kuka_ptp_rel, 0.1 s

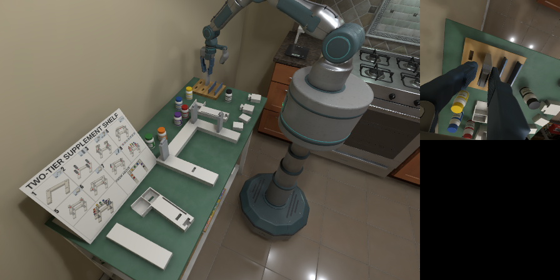R joints 13 67 72 0 41 -107, 682 -155 116, 0 0 -100, -100 -6 0, 26. Torso joints 434. Base. Camera 115 1016 844, 29 -63 -72, -89 -45 4

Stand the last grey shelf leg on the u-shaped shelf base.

PTP_REL {A1 -0.06, A2 0.56, A3 -0.59, A4 0.00, A5 0.03, A6 0.06}
